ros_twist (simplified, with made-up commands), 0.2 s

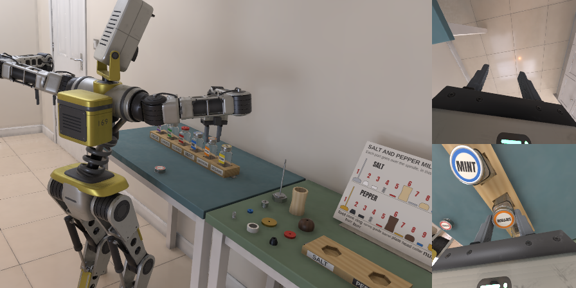R 441 -236 123, 0 1 -100, 80 -60 0, 45. L 215 594 163, 0 0 -100, -74 67 0, 63. Base. Camera -984 -1035 644, 83 45 -32, 50 -86 10

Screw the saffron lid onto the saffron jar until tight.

right_twist: {linear: {x: -0.001, y: -0.002, z: -0.002}, angular: {x: -0.01, y: 0.00, z: -1.92}}
right_gripper: {position: 0.035}
left_twist: {linear: {x: 0.000, y: 0.000, z: 0.000}, angular: {x: 0.00, y: 0.00, z: 0.00}}
left_gripper: {position: 0.063}
cmd_vel: {linear: {x: 0.000, y: 0.000}, angular: {z: 0.00}}
